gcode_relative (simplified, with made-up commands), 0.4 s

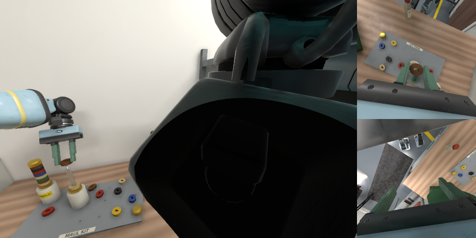R 298 13 373, 0 0 -100, 0 100 0, 110. L 385 559 225, -34 -37 -87, -73 68 -1, 33. Base. Camera 196 33 522, 88 34 -34, 36 -93 0

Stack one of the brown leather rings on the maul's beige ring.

T2 G91 G1 X-4.6 Y-4.7 Z-8.7 A0.0 B0.0 C0.0 S21.8
